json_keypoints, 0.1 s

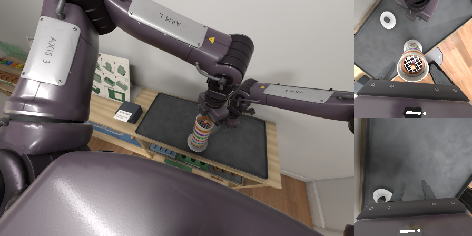R 524 -117 69, 0 0 -100, -91 -42 0, 46. L 402 -2 252, 0 0 -100, -71 -71 0, 95. Base. Camera 122 23 672, 50 19 -84, 35 -94 0
{"right": {"points": [524.6, -116.8, 188.9, 554.2, -103.0, 68.9, 494.5, -130.5, 68.9]}, "left": {"points": [402.8, -2.4, 371.6, 361.7, -43.0, 251.8, 442.9, 38.2, 251.4]}, "base": [0.0, 0.0, 0.000]}

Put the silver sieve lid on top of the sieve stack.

{"right": {"points": [538.4, -96.8, 187.0, 568.0, -83.0, 67.0, 508.3, -110.5, 67.1]}, "left": {"points": [402.7, -2.8, 377.1, 361.5, -43.3, 257.2, 442.7, 37.9, 256.9]}}
